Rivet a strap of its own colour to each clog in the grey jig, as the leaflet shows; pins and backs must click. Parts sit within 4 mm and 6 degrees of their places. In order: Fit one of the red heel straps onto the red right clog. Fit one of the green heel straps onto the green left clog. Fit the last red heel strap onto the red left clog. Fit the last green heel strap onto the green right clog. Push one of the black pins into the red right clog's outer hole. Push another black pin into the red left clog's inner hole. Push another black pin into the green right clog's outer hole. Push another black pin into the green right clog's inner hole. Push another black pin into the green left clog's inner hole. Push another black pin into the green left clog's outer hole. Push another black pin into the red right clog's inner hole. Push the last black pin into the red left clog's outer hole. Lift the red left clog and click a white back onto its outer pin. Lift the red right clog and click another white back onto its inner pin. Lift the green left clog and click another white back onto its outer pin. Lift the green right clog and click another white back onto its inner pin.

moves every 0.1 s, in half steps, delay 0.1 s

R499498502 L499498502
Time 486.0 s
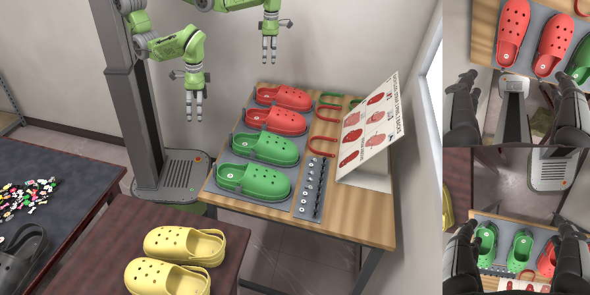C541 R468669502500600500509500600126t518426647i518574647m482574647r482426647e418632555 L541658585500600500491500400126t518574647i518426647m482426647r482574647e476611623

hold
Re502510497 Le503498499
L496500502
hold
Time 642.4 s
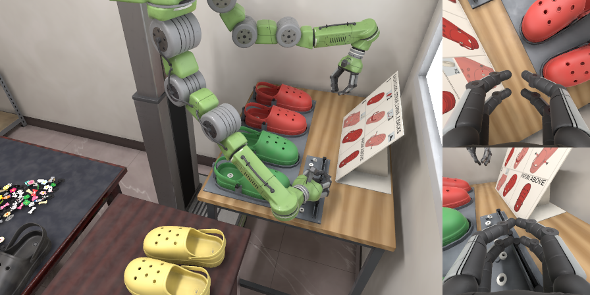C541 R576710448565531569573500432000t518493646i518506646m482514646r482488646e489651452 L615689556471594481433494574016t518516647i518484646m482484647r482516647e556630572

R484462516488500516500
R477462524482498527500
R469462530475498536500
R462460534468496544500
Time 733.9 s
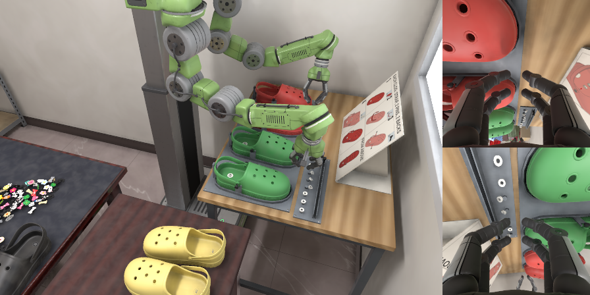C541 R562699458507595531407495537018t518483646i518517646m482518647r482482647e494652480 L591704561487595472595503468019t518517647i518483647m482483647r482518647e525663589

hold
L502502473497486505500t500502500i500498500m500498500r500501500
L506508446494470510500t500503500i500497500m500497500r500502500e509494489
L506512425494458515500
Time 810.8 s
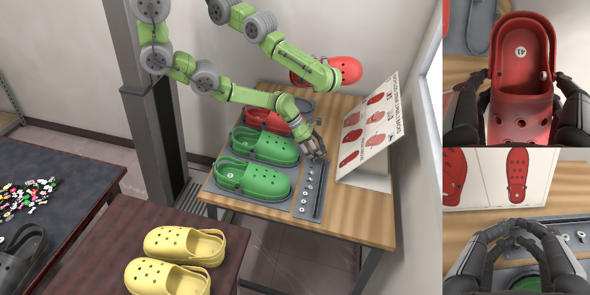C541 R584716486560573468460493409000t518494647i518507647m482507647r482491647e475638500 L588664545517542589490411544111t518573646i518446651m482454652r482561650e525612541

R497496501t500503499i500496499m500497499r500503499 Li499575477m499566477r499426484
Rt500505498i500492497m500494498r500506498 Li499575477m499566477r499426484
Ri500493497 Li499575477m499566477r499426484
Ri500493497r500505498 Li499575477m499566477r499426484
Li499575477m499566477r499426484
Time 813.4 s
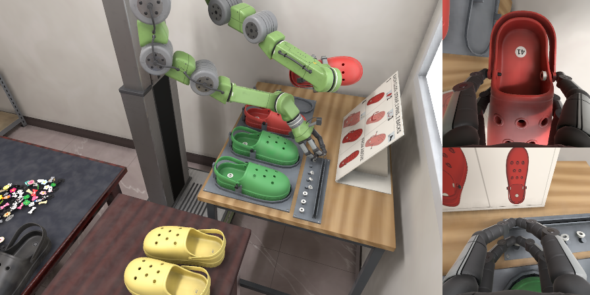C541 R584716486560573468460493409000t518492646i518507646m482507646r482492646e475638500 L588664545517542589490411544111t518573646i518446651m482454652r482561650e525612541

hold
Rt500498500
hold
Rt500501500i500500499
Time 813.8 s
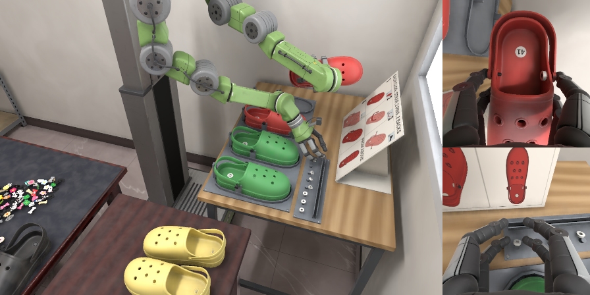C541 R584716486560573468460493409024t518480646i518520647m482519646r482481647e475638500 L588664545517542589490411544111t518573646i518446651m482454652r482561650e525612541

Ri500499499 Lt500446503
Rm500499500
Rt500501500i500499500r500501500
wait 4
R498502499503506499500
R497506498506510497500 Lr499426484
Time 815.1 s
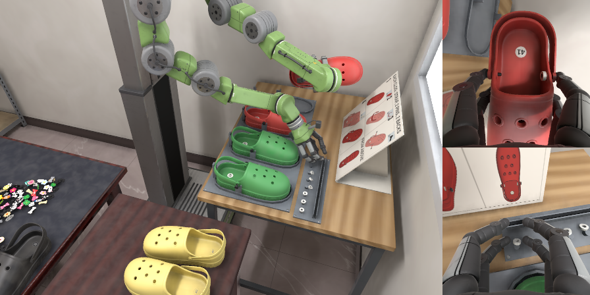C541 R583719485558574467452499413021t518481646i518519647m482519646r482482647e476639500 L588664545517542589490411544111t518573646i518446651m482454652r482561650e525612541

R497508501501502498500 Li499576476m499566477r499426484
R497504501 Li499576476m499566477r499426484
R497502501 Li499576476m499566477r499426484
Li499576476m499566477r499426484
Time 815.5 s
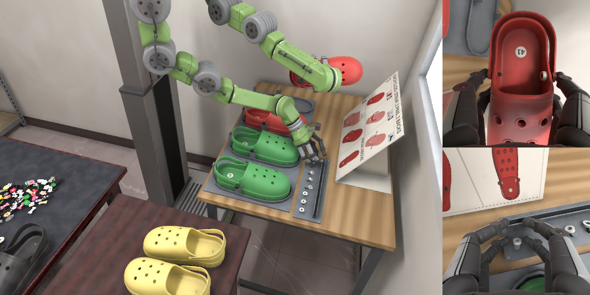C541 R583720485559574466450500413021t518481646i518519647m482519646r482482647e477639500 L588664545517542589490411544111t518573646i518446651m482454652r482561650e525612541

Li499576476m499566477r499426484
Rr500499500 Li499576476m499566477r499426484
Li499576476m499566477r499426484
Li499576476m499566477r499426484
Li499576476m499567477r499426484
Li499576476m499567477r499427484
Rm500500501 Li499576476m499567477r499427484
Li499576476m499567477r499427484
Li499576476m499567477r499427484
Li499576476m499567477r499427484
Li499576476m499567477r499427484
Li499576476m499567477r499427484
Rm500501500 Li499576476m499567477r499427484
Lt501447503i499576476m499567477r499427484
Li499576476m499567477r499427484
Li499576476m499567477r499427484
Li499576476m499567477r499427484
Li499576476m499567477r499427484
Rm500501501 Li499576476m499567477r499427484
Li499576476m499567477r499427484
Li499576476m499567477r499427484
Li499576476m499567477r499427484
Li499576476m499567477r499427484
Rm500502500 Li499576476m499567477r499427484
R497500501 Li499576476m499567477r499427484
Li499576476m499567477r499427484
Li499576476m499567477r499427484
R496500500t500501500i500498500m500499500r500502500 Li499576476m499567477r499427484
Rt500504500i500495500m500496500r500504500 Li499576476m499567477r499427484
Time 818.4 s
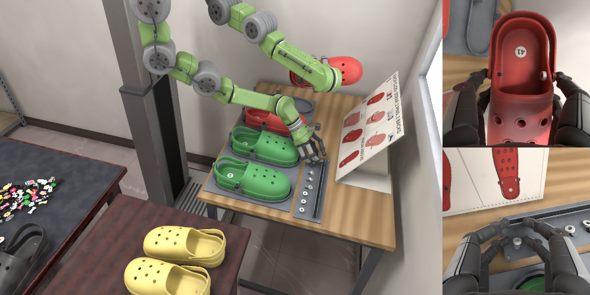C541 R583720485558574466450500413021t518481646i518519647m482519646r482482646e477639500 L588664545517542589490411544111t518573646i518446651m482454652r482561650e525612540

Li499576476m499567477r499427485
Rt500504500i500495500m500495500r500505500 Li499576476m499567477r499427485
Rt500504500i500495500m500495500r500505500 Li499576476m499567477r499427485
Rt500504500i500495500m500495500r500505500 Li499576476m499567477r499427485
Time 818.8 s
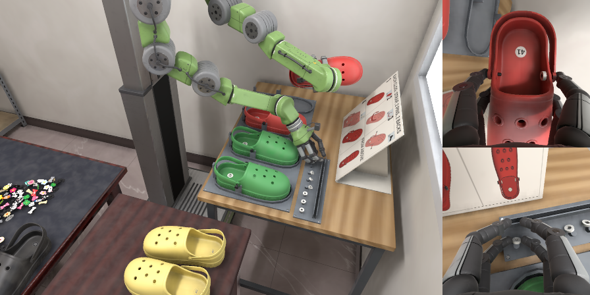C541 R583720485558574466450500413012t518486646i518514647m482515647r482485647e477639500 L588664545517542589490411544111t518573646i518446651m482454652r482561650e525612541

Rt500504500i500495500m500500499r500501500 Li499576476m499567477r499427485
Rt500504501i500495500m500501500r500499500 Li499576476m499567477r499427485
Rt500504501i500495500 Li499576476m499567477r499427485
Rt500505500i500495500 Li499576476m499567477r499427485
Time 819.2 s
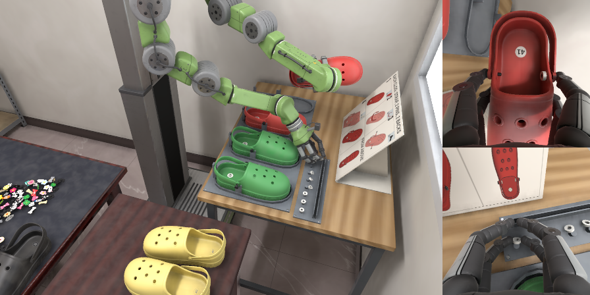C541 R583720485558574466450500413001t518491647i518508647m482515647r482486647e477639500 L588664545517542589490411544111t518573646i518446651m482454652r482561650e525612540

Rt500501499i500498499m500498499r500502499 Li499576476m499567477r499427485
Rt500504497i500494496m500493497r500508497 Li499576476m499567477r499427485
Ri500494496 Li499576476m499567477r499427485
R499496502t500503499i500496498m500495499r500505499 Li499576476m499567477r499427485
R499492502r500505499 Lt501448503i499576476m499567477r499427485
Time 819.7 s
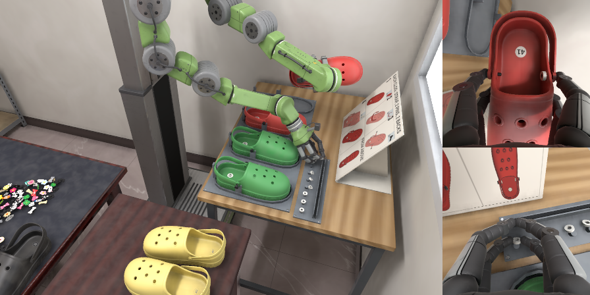C541 R583720485558574466450500413000t518493646i518505646m482514646r482487646e477639500 L588664545517542589490411544111t518573646i518446651m482454652r482561650e525612540

R499484502 Li499576476m499567477r499427485
R497480501 Li499576476m499567477r499427485
R497482501 Li499576476m499567477r499427485
R500486500 Li499576476m499567477r499427485
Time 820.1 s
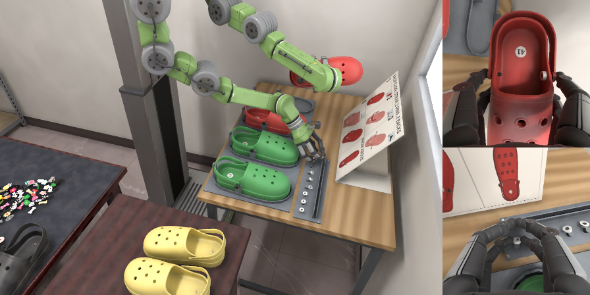C541 R583718485558574466450500413000t518493646i518506646m482514647r482487646e476639500 L588664545517542589490411544111t518573646i518446651m482454652r482561650e525612541

R500490500m500495498 Li499576476m499567477r499427485
Li499576476m499567477r499427485
Li499576476m499567477r499427485
Li499576476m499567477r499427485
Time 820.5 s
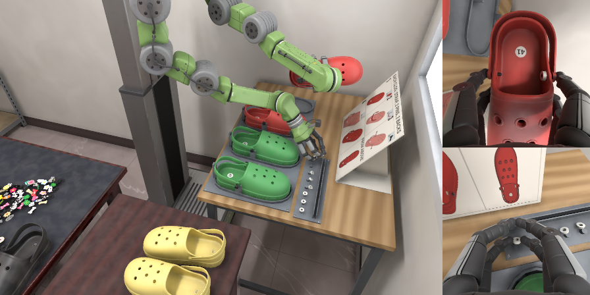C541 R583716485558574466450500413000t518493646i518506646m482514646r482487647e475639500 L588664545517542589490411544111t518573646i518446651m482454652r482561650e525612541

Li499577476m499567477r499427485
Li499577476m499567477r499427485
Li499577476m499567477r499427485
Li499577476m499567477r499427485
Li499577476m499567477r499427485
Li499577476m499567477r499427485
Li499577476m499567477r499427485
Lm499567476r499427484
Lm499567476r499427484
Lr499427484
Li499577476m499567477r499427485
Li499577476m499567477r499427485
Li499577476m499567477r499427485
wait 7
Lm499567477
Lr499428485
R496492507500496500500t500502498i500497498 Lr499428485
R489476515498492496500
R481458528493484492500t500502499i500497499 Lt500449504
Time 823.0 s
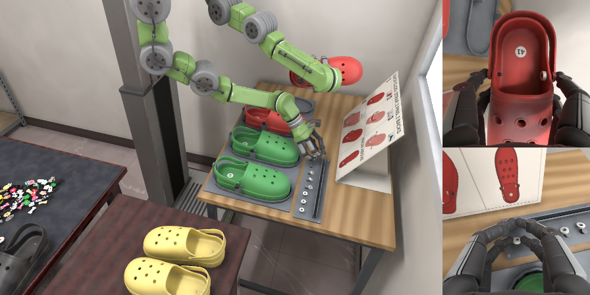C541 R582716485559574467451500413000t518493646i518506646m482514646r482487647e475639500 L588664545517542589490411544111t518573646i518446651m482454652r482561650e525612541

R471442546489476487500i500497499
R461432563485468482500
R456424576481460477500
R453420586477456473500
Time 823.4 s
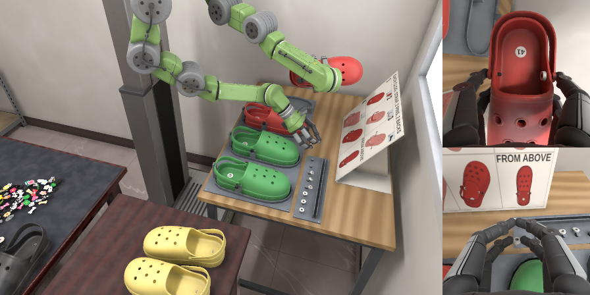C541 R577705494570566473466497406000t518493646i518506646m482514646r482487647e460639500 L588664545517542589490411544111t518573646i518446651m482454652r482561650e525612540

R451420589473456471500 Lr499428485
R450420591472458472500 Lr499428485
R452418590470460471500 Lm499567477r499428485
R454418591471462470500 Lm499567477r499428485
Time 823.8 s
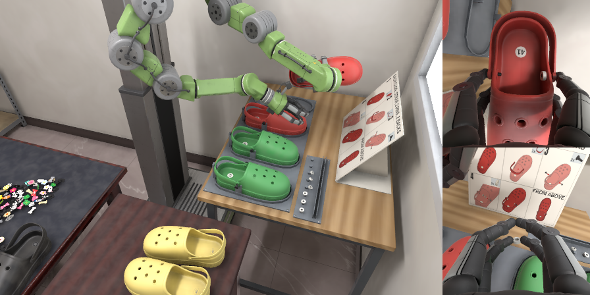C541 R567687513587547487495483402000t518493646i518506646m482514646r482487647e442640496 L587664545517542589490411544111t518573646i518446651m482454652r482561650e525612540

R455420590470464471500 Lm499567477r499428485
R463424585472468472500 Lm499567477r499428485
R477438572476474477500 Lm499567477r499428485
R496454560481480480500 Lm499567477r499428485
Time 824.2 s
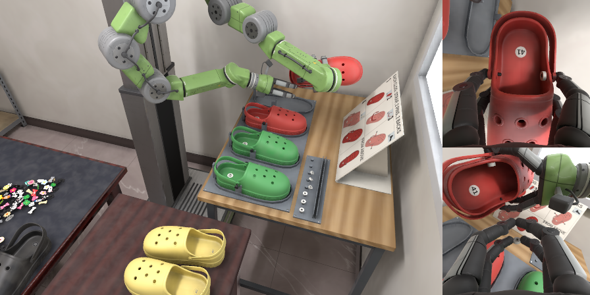C541 R559670531596527502513462409000t518493646i518506646m482514646r482487647e433640491 L588664545517542589490411544111t518573646i518446651m482454652r482561650e525612540

R519470543489488487500 Lm499567477r499428485
R537484533495492493500 Lm499567477r499428485
R548496521e541496528 Lm499567477r499428485
R551502516498498499500e543494529 Lm499567477r499428485
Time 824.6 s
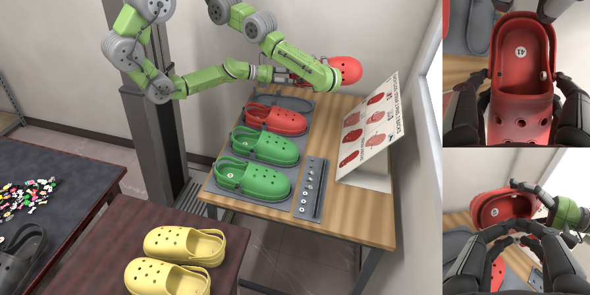C541 R562663541598518510518452414000t518493646i518506646m482514646r482487647e437642493 L588664545517542589490411544111t518573646i518446651m482454652r482561650e525612540

R546502513e541498526 Lm499567477r499428485
R533504510 Lt501449503i499577475m499567476r499428485
R521500508 Li499577475m499567476r499428485
R511500504 Li499577476m499567477r499428485
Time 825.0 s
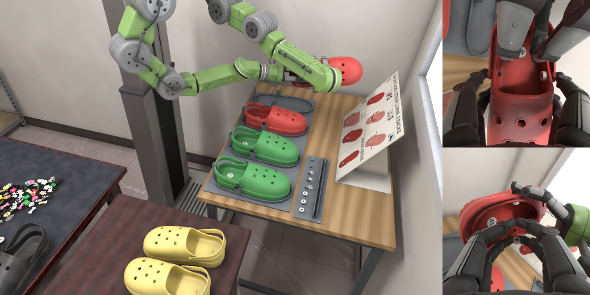C541 R572664544598518511518451415000t518493646i518506646m482514646r482487647e445641498 L588664545517542589490411544111t518573646i518446651m482454652r482561650e525611540

Li499577476m499567477r499428485
Li499577476m499567477r499428485
R497498501 Li499577475m499567476r499428485
Li499577475m499567476r499428485
Li499577475m499567476r499428485
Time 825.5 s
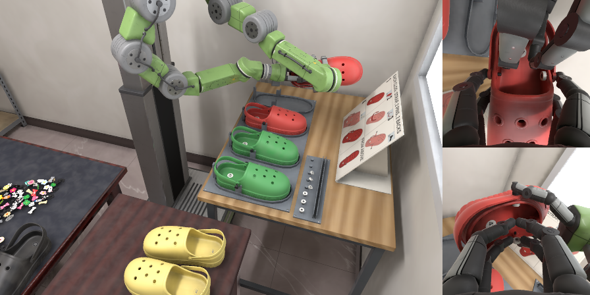C541 R574664545598518511519451415000t518493646i518506646m482514646r482487647e446641499 L588664545517542589490411544111t518573646i518446651m482454652r482561650e525611540

Li499577475m499567476r499428485
Li499577475m499567476r499428485
Li499577475m499567476r499428485
Li499577475m499567476r499428485
Li499577475m499567476r499428485
Li499577475m499567476r499428485
Li499577475m499567476r499428485
Li499577475m499567476r499428485
Li499577475m499567476r499428485
Li499577475m499567476r499428485
Li499577475m499567476r499428485
Li499577475m499567476r499428485
Li499577475m499567476r499428485
Li499577475m499567476r499428485
Li499577475m499567476r499428485
Li499577475m499568476r499428485
Li499578475m499568476r499428485
Li499578475m499568476r499428485
Li499578475m499568476r499428485
Li499578475m499568476r499428485
Li499578475m499568476r499428485
Li499578475m499568476r499428485
R505500503 Li499578475m499568476r499428485
R513500505 Li499578475m499568476r499428485
R519500507500502500500 Li499578475m499568476r499428485
R524502507 Li499578475m499568476r499428485
R523502509 Li499578475m499568476r499428485
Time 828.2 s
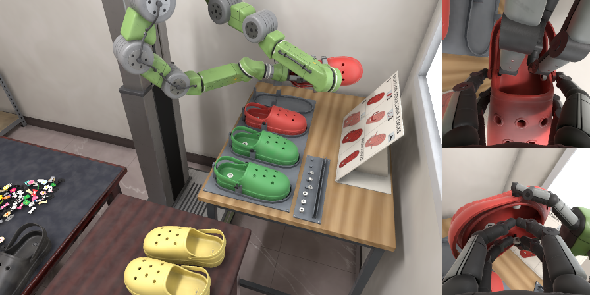C541 R576664545598518510518451415000t518493646i518506646m482514646r482487647e449641501 L588664545517542589490411544111t518573646i518446651m482454652r482561650e525611540

R519502507 Li499578475m499568476r499428485
R514502504 Li499578475m499568476r499428485
R510502503 Li499578475m499568476r499428485
R506500501 Li499578475m499568476r499428485
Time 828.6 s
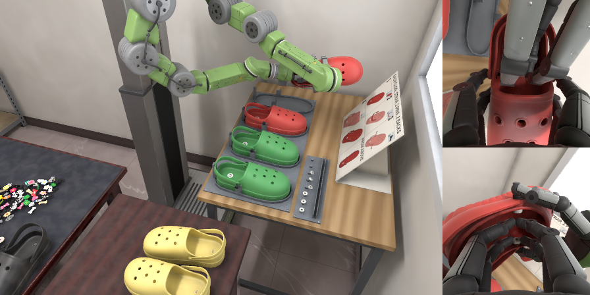C541 R581665546598518510518451415000t518493646i518506646m482514646r482487647e453642503 L588664545517542589490411544111t518573646i518446651m482454652r482561650e525611540

R503502499 Li499578475m499568476r499428485
R501506498 Li499578475m499568476r499428485
R498504499 Li499578475m499568476r499428485
R498502499 Li499578475m499568476r499428485
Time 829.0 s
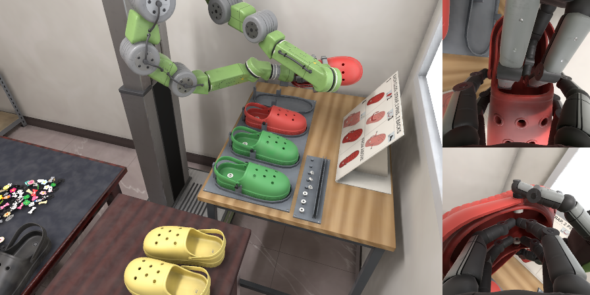C541 R582666546598518510518451415000t518493646i518506646m482514646r482487647e454642503 L588664545517542589490411544111t518573646i518446651m482454652r482561650e525611540

Li499578475m499568476r499428485
R498500499 Li499578475m499568476r499428485
Li499578475m499568476r499428485
Li499578475m499568476r499428485
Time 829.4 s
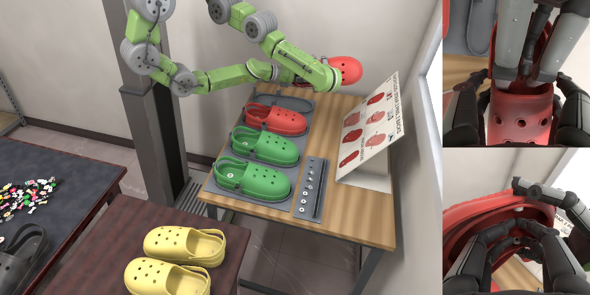C541 R583666546598518510518451415000t518493646i518506646m482514646r482487647e454642503 L588664545517542589490411544111t518573646i518446651m482454652r482561650e525611540

Li499578475m499568476r499428485
Li499578475m499568476r499428485
Li499578475m499568476r499428485
Li499578475m499568476r499428485
Li499578475m499568476r499428485
Li499578475m499568476r499428485
Rt500499500i500501500m500498499r500502499 Li499578474m499568476r499428485
Rt500493501i500507501m500501500r500498500 Li499578474m499568476r499428485
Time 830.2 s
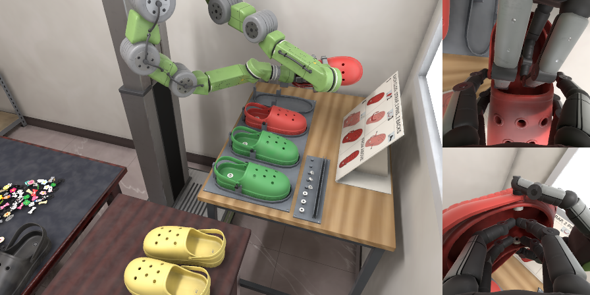C541 R583666546598518510518451415000t518493646i518506646m482514646r482487647e454642503 L588664545517542589490411544111t518573646i518446651m482454652r482561650e525611540

Rt500490501i500511501m500503500r500496500 Li499578474m499568476r499428485
Ri500510501m500503500r500496500 Li499578475m499568476r499428485
Rt500495500i500507500m500504500r500497500 Li499578474m499568476r499429485
Li499578474m499568476r499429485
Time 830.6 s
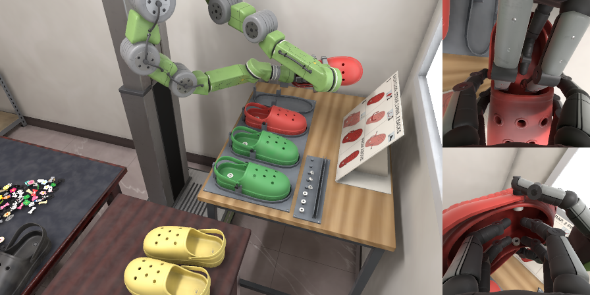C541 R583666546598518510518451415016t518484647i518515647m482516646r482483647e454642503 L588664545517542589490411544111t518573646i518446651m482454652r482561650e525611540

Rm500503501 Li499578474m499568476r499429485
R496500502m500503501 Li499578474m499568476r499429485
Rt500498500 Li499578474m499568476r499429485
Li499578474m499568476r499429485
Li499578474m499568476r499429485
